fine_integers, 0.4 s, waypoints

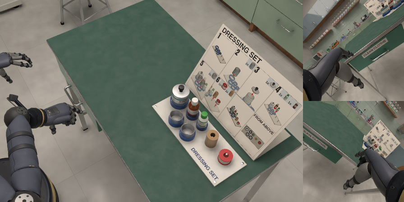R 438 -217 903, 18 0 -98, 98 1 18, 72, tips 15 -12 123, 15 106 124, 7 43 74, -10 41 66, -21 39 60. L 407 157 854, 47 -7 -88, -87 15 -47, 96, tips 15 12 123, 21 -102 125, 4 -106 125, -12 -107 122, -28 -105 102. Base. Camera 305 -891 1895, 35 46 -82, 79 -61 0
43766,-21700,90313,21228,21337,1892,7206,1464,-1234,12290,1488,10595,12355,654,4349,7395,-954,4052,6564,-2136,3933,5970,40679,15659,85409,-17905,21134,-5255,9600,1494,1228,12298,2067,-10169,12547,398,-10602,12523,-1231,-10688,12169,-2832,-10480,10197,0,0,0

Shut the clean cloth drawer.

done
